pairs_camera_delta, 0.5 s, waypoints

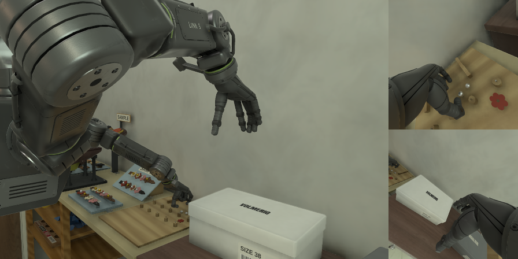R 77 -1 618, -3 99 13, 73 -7 68, 81, tips 13 -10 103, 18 89 104, 3 90 105, -11 90 102, -24 88 86. L -49 311 1184, -2 99 12, -74 7 -67, 25, tips 13 -13 91, 13 -65 92, 5 -37 62, -8 -34 55, -18 -33 50. Base. Camera 494, 2 -99 -13

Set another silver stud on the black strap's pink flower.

R: position x=+0 y=+0 z=+0 | L: position x=-1 y=+26 z=+4 rotation rx=+0.3 ry=+0.0 rz=-0.2 grip=-10 thumb thumb_x=+1 thumb_y=-6 thumb_z=+0 index index_x=+1 index_y=+9 index_z=+0 middle middle_x=+0 middle_y=+0 middle_z=+0 little little_x=-1 little_y=+0 little_z=-1 | base forward=+0 left=+0 turn_left=+0.0
